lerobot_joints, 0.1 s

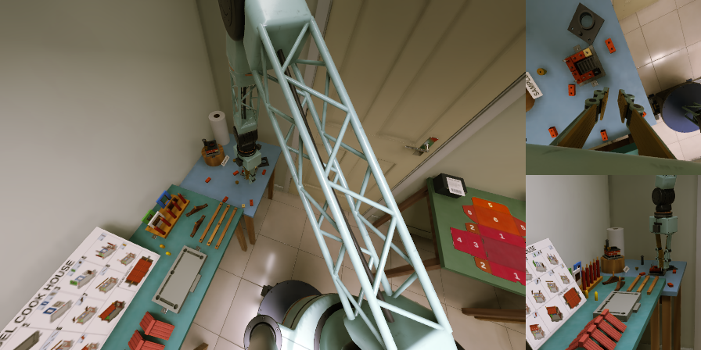R joints -44 57 109 0 13 -104, 561 507 83, 1 1 -100, -52 -85 -1, 25. Torso joints 255. Camera 48 235 944, 53 20 -82, 35 -94 0
{"j1.pos": -43.8, "j2.pos": 57.3, "j3.pos": 108.5, "j4.pos": -0.4, "j5.pos": 13.5, "j6.pos": -104.2, "grip.pos": 14, "t1.pos": 255.3}

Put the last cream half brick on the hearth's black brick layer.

{"j1.pos": -45.9, "j2.pos": 56.5, "j3.pos": 112.2, "j4.pos": -1.3, "j5.pos": 11.2, "j6.pos": -120.2, "grip.pos": 14, "t1.pos": 255.3}
